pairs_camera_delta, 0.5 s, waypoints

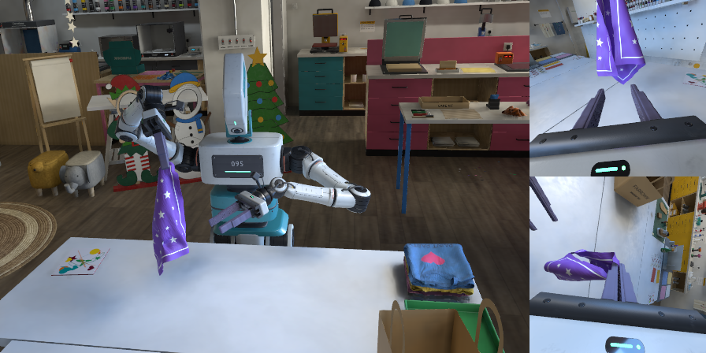R -295 -31 1460, 26 88 -39, -15 -36 -92, 3. L -155 161 1626, -77 47 -42, -58 -27 77, 57. Base. Camera 1725, -4 -93 -35

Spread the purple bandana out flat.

R: position x=+1 y=+1 z=+0 rotation rx=+0.3 ry=+6.4 rz=+2.4 grip=+2 | L: position x=-8 y=+6 z=-4 rotation rx=-2.0 ry=-3.9 rz=+0.4 grip=-3 | base forward=+0 left=+0 turn_left=+0.0
